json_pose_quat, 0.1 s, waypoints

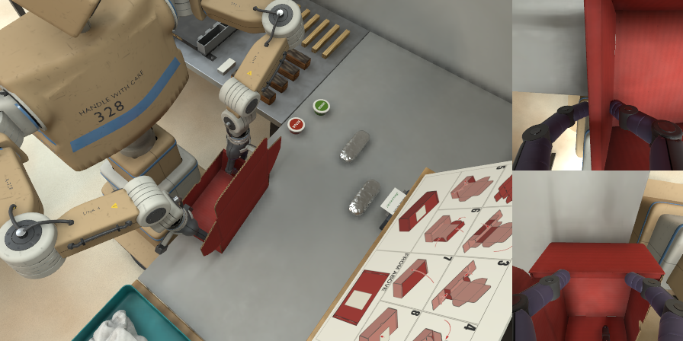R 380 -112 96, -3 23 -97, -100 -9 1, 60, tips 0 -39 146, 0 38 146. L 328 125 42, -1 -7 -100, 15 -99 7, 16, tips 0 19 146, 0 -14 145. Base. Camera 736 -281 1070, -30 37 -88, 77 63 -1
{"right": {"position": [0.380, -0.112, 0.096], "rotation": [0.076, -0.734, 0.668, 0.092], "gripper": 0.060, "thumb": [0.000, -0.039, 0.146], "index": [0.000, 0.038, 0.146]}, "left": {"position": [0.328, 0.125, 0.042], "rotation": [0.034, 0.997, 0.073, -0.007], "gripper": 0.016, "thumb": [0.000, 0.019, 0.146], "index": [0.000, -0.014, 0.145]}, "base": [0.000, 0.000, 0.000]}

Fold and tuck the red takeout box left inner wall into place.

{"right": {"position": [0.379, -0.114, 0.084], "rotation": [0.075, -0.739, 0.664, 0.082], "gripper": 0.061, "thumb": [0.000, -0.038, 0.146], "index": [0.000, 0.038, 0.148]}, "left": {"position": [0.329, 0.127, 0.043], "rotation": [0.031, 0.997, 0.074, -0.008], "gripper": 0.001, "thumb": [0.000, -0.003, 0.136], "index": [0.000, 0.009, 0.134]}, "base": [0.000, 0.001, 0.000]}
